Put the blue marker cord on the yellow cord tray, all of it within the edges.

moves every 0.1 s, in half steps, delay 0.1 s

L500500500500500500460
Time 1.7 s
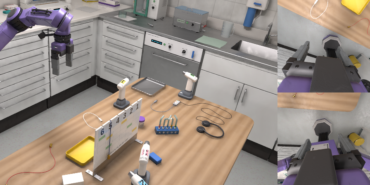C529 R364620452500600500468500405094e304597402 L432643529500600500468500405094e370609581

L507508489497502496460
L517518474494504489460
L532536451491506481468
L545552429488506473500
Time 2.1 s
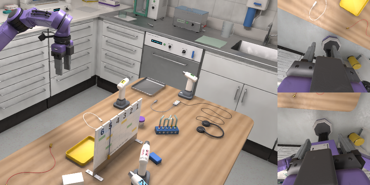C529 R364620452500600500468500405094e304597402 L434645527504600498467499406040e370609581

L555566414486508470500
L558570407484508468500e537532487
L560570407484510468500e538532483
L560568407484510468500e538532479
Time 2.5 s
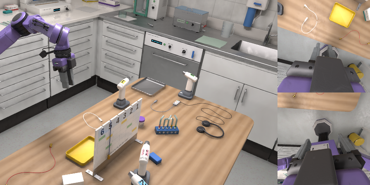C529 R364620452500600500468500405094e304597402 L443656512520597490462498407027e375613579

L562568409484510468500e534528471
L562568409484508468500e534530467
L562568409484508468500e535532463
L562568409484510468500
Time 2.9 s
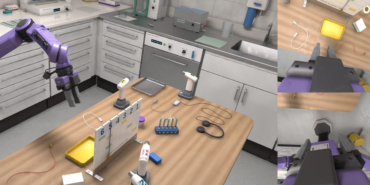C529 R364620452500600500468500405094e304597402 L454668497536591480457498410027e381618574

L565568411484510468500
L567570414484510468500
L569568416484508468500
L570568420484510468500e531548445
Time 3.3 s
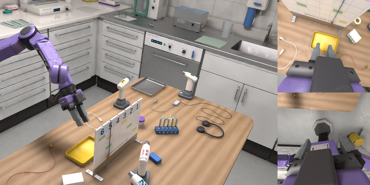C529 R364620452500600500468500405094e304597402 L465680481551581470452498412027e388624566

L565560429486508468500e527548448
L557552444486508472500
L543536460489506477500
L531526476
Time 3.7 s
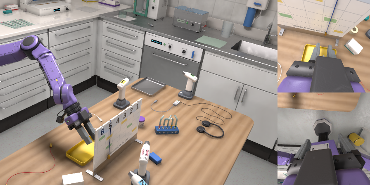C529 R364620452500600500468500405094e304597402 L476691469562568461447500415027e393632556

L518514485495502493500
hold
L504502497
hold
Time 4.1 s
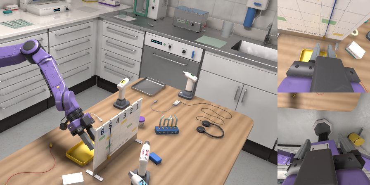C529 R364620452500600500468500405094e304597402 L480693467564565459446500416027e394636553

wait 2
L511512494
L522522487502498498500
L532530482
L533528477
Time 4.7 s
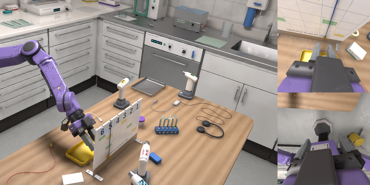C529 R364620452500600500468500405094e304597402 L481695466565564459446500416027e394637551

L532520480500500500500
L526512482
L519504489
L511502492
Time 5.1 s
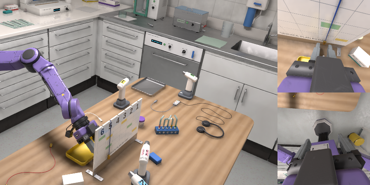C529 R364620452500600500468500405094e304597402 L487699462565564459447500415027e395643544

hold
hold
hold
L500500500500500500473
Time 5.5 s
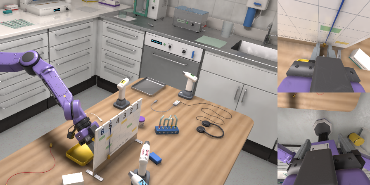C529 R364620452500600500468500405094e304597402 L488699462565564459447500415027e395645542

hold
hold
hold
L498496500
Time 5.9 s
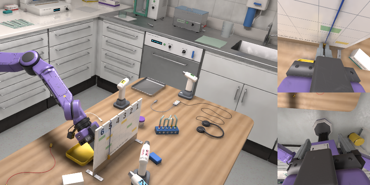C529 R364620452500600500468500405094e304597402 L489699462565564459447500415009e395645542

L494484503498500498500
L491468507495500495500
L489444508492500489500e494462533
L491422507490502485500
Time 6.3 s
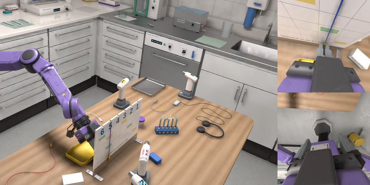C529 R364620452500600500468500405094e304597402 L488696462566562458447500415009e395643544

L494398503487502482500
L498380502485500478500
L500370500485500476500e482450531
L500366500484500474500e484458528
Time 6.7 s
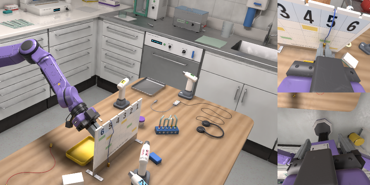C529 R364620452500600500468500405094e304597402 L487678463573551454446500416009e393634550

L502366498484500474500e485466526
L502366498482500474500e485468522
L504366497482500474500e488474516
L505366495482500474500e489480510
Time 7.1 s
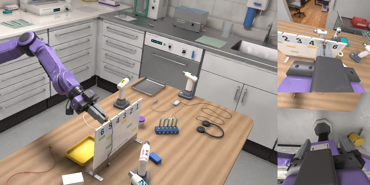C529 R364620452500600500468500405094e304597402 L487655463579534450446500416009e390627554

L513366492484500474500
L518364487484500474500
L524364485484500474500
L524364485482500472500
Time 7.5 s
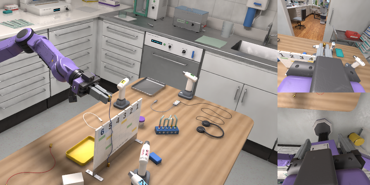C529 R364620452500600500468500405094e304597402 L489631461583517447446500416009e388624554

L520364487482500472500
L515368490482500474500
L509386495487500478500
L504412497490500483500
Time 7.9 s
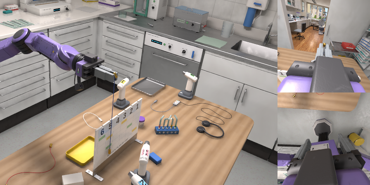C529 R364620452500600500468500405094e304597402 L493608459584499446446500416009e387622548

L502450500494500489500
hold
L502496500
hold
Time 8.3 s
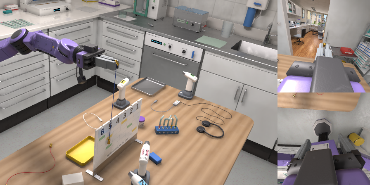C529 R364620452500600500468500405094e304597402 L493599459584491446446500416009e387621544

hold
hold
R498494500e500494500 L498494500e502496502
R500482500e500482500 L498482500e502484502
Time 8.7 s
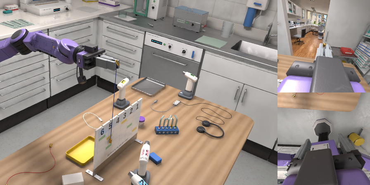C529 R364620452500600500468500405094e304597402 L493599459584491446446500416009e387622544

R500464500e500466500 L500464500e502468502
R500448500e500452502 L500448500e500452498
R498436500e499444506 L500434500e495442493
R498438500e499444504 L498438500e495442495
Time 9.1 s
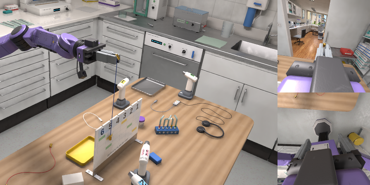C529 R364614452500600500468500405094e304592403 L493593459584491446446500416009e387617544

R500442500e499446504 L498440500e496444497
R500448500e500448502 L500448502e500448500
R500450500e500448500 L502450502e500450500
R500452500e500450498 L502452500e502450502
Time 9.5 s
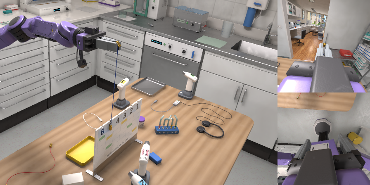C529 R364603452500600500468500405094e304583403 L493582459584491446446500416009e386607543

R500448500e500448498 L500450500e500448500
R500448500e500448500 L498448500e500448500
R498448500e500450500 L498448500e500450500
R498456500e499452496 L500454500e503454504
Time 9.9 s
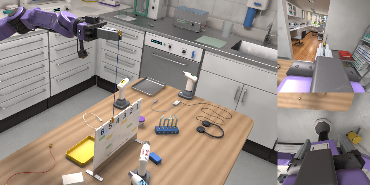C529 R364594452500600500468500405094e304574403 L493574459584491446446500416009e386598543

R500466500e503458492 L500466500e505462507
Le505476507
hold
R500500500
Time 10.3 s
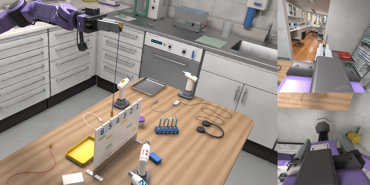C529 R364589452500600500468500405094e304566402 L493568459584491446446500416009e387591544

hold
hold
hold
hold
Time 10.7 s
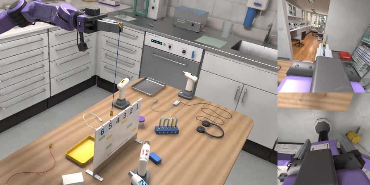C529 R364589452500600500468500405094e304566402 L493568459584491446446500416009e387591544

hold
hold
hold
hold
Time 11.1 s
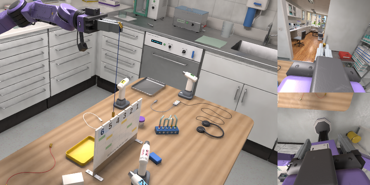C529 R364589452500600500468500405094e304566402 L493568459584491446446500416009e387591544

hold
hold
hold
hold
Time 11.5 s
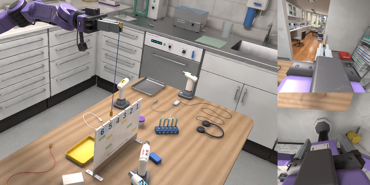C529 R364589452500600500468500405094e304566402 L493568459584491446446500416009e387591544

hold
hold
hold
hold
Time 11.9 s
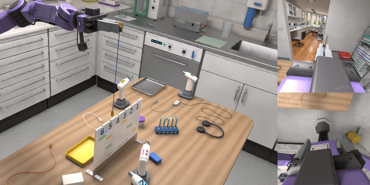C529 R364589452500600500468500405094e304566402 L493568459584491446446500416009e387591544

hold
hold
hold
hold
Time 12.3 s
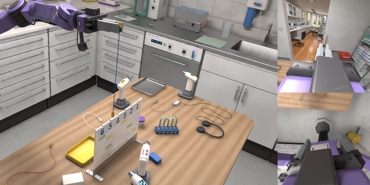C529 R364589452500600500468500405094e304566402 L493568459584491446446500416009e387591544

hold
hold
hold
hold
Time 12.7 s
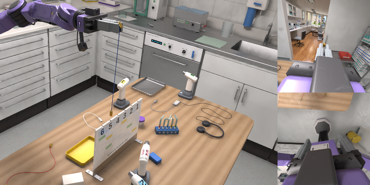C529 R364589452500600500468500405094e304566402 L493568459584491446446500416009e387591544

hold
hold
hold
hold
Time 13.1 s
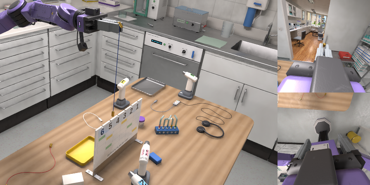C529 R364589452500600500468500405094e304566402 L493568459584491446446500416009e387591544

L481498509503500508500
L460502515508500515500
L442512522511500521500
L437532525513500522500
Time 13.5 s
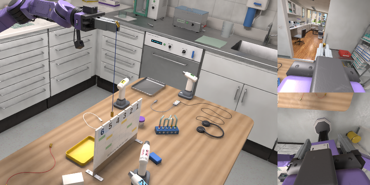C529 R364589452500600500468500405094e304566402 L489568460584497446446500416009e386588547

L439560524515500522500
L442584522515500524500
L444602522515500524500
L442606522515500524500
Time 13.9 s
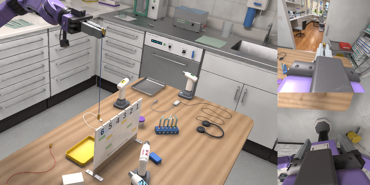C529 R364589452500600500468500405094e304566402 L479579464584512447446500416009e382582558

L440606522515500522500e491500550
L440604522515500522500e492504543
L444606520513500522500e495506537
L452608517513500522500e497506527
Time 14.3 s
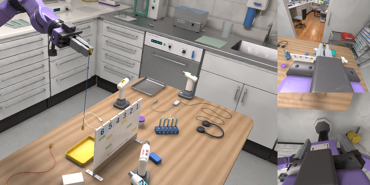C529 R364589452500600500468500405094e304566402 L468597468581527448446500416009e380582567

L467612510515500522500e506508511
L483614506515500522500e512514498
L494616503515500522500e517518488
L496614503513500522500e518518483
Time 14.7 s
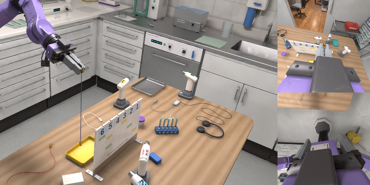C529 R364589452500600500468500405094e304566402 L463616470577542451446500416009e380583570

L491604507513500522500e515516488
L484590516513500522500e512512496
L493582537515500522500e510518511
L512578557515500522500e513526520
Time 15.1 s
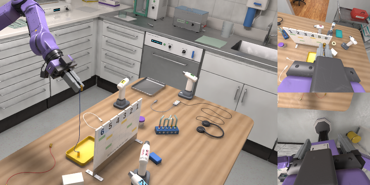C529 R364589452500600500468500405094e304566402 L461634472570555455446500416009e383586568

L536580572513500522500e517536524
L552580572513500522500e520542517
L556582557513500522500e526546501
L549580534515500522500e530546480
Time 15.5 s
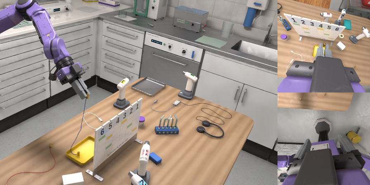C529 R364589452500600500468500405094e304566402 L467648483562568460446500416009e385591572

L532578500515500520500e530540456
L512576468515498520500e530536435
L488578439513498520500
L465578422513500520500
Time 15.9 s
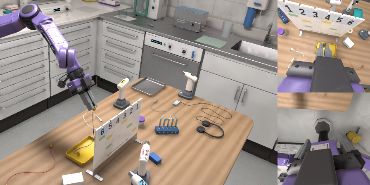C529 R364589452500600500468500405094e304566402 L473660484553578466446500416009e391599565

L448578416513500520500
L439578421515500520500
L440578443513500520500
L450578472513500520500
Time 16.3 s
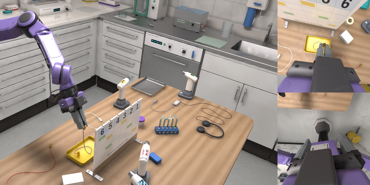C529 R364589452500600500468500405094e304566402 L464676469542587474447500415009e393603550

L474578514513500522500e510542483
L498578549513500522500e514552502
L526578575513500522500e516564512
L543578583513500520500
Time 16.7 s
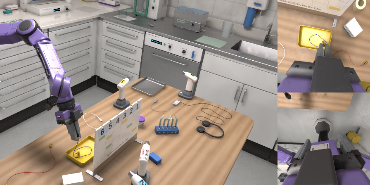C529 R364589452500600500468500405094e304566402 L460690472530594481447500415009e395610544

L545572567
L536560542505500507500
L520546517
L511532505
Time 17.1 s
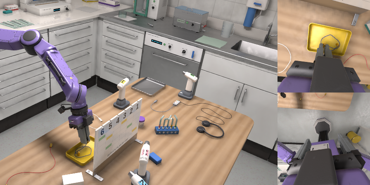C529 R364589452500600500468500405094e304566402 L467702482521597486447499415009e397621544

L504518497
L502506498500500498500
L500502500
hold
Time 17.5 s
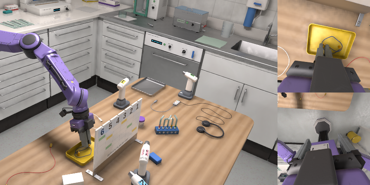C529 R364589452500600500468500405094e304566402 L468705482522597486447500415009e397624542

hold
L500498500500500500520
hold
hold
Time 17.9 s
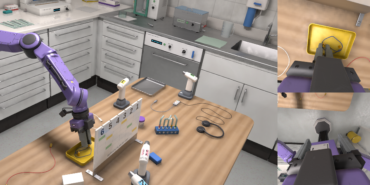C529 R364589452500600500468500405094e304566402 L468705482522597486447500415027e397624543

hold
L498498500
L498486500
L498470500
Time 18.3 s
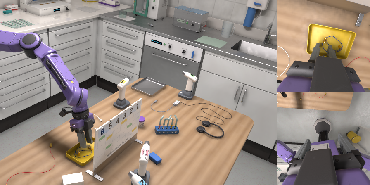C529 R364589452500600500468500405094e304566402 L468705482522597486447500415029e397624543

L498446502
L496428503
L493406505e496450527
L487390508e496446531
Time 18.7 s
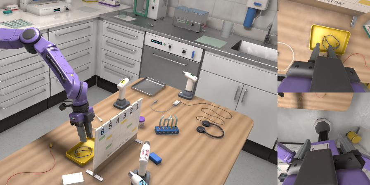C529 R364589452500600500468500405094e304566402 L467696483522596486447500415029e397619545

L482380513
L478382513
L480400513
L483424510
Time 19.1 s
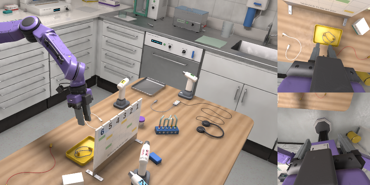C529 R364589452500600500468500405094e304566402 L464675485523596486447500415029e395608551

L489456506
hold
L498496502
hold
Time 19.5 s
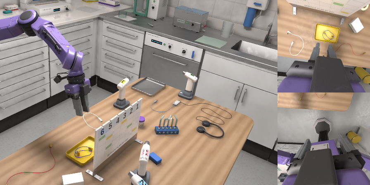C529 R364589452500600500468500405094e304566402 L463668486522596486447500415029e393603554

hold
hold
hold
hold
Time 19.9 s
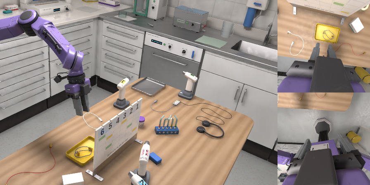C529 R364589452500600500468500405094e304566402 L463668486522597486447500415029e393603554

hold
hold
hold
hold
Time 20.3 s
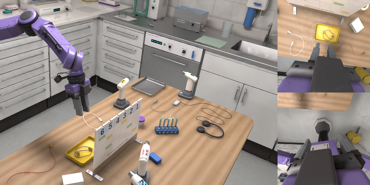C529 R364589452500600500468500405094e304566402 L463668486522597486447500415029e393603554

done
